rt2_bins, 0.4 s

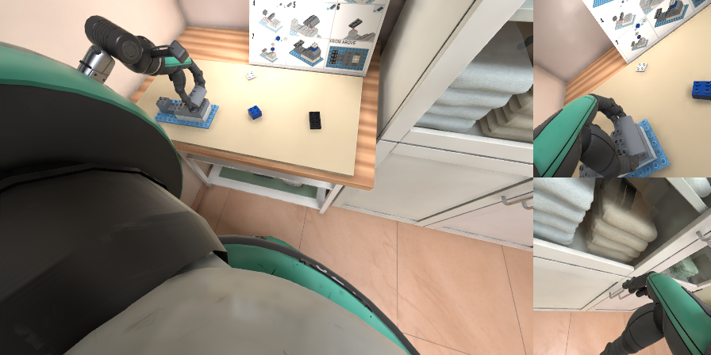R 526 -359 115, -1 0 -100, 99 -17 -1, 96, tips 15 -12 123, 21 106 124, 4 106 125, -13 107 122, -28 104 102. L 353 485 97, 0 -3 -100, -93 -37 1, 57, tips 15 -12 124, 24 -84 125, 6 -84 125, -11 -43 56, -22 -42 51. Base. Camera 111 39 465, 32 30 -90, 56 -82 -8

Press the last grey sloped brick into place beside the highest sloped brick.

0 128 128 128 128 128 128 0 128 128 128 128 128 128 128 128 128 128 128 128 128 128 128 126 127 122 128 128 127 143 128 128 128 128 128 128 128 128 128 128 128 128 128 128 128 128 128 128
